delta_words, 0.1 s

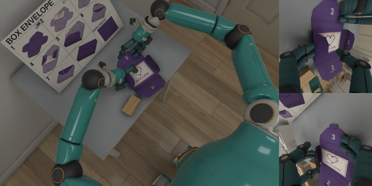R -49 905 447, -53 76 -39, 60 65 46, 71, tips 0 -45 145, 12 43 146, -12 43 146. L -41 900 343, 46 81 36, 65 -59 49, 53, tips 0 35 146, 12 -35 147, -12 -35 147. Base. Camera 1748, 0 96 29, 100 0 0

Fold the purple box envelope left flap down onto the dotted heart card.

R down 5 tipaway 0 open 7t500500500i500506500m500507501 L left 10 up 1 near 7 tipaway 0 open 1t500501500i500500500
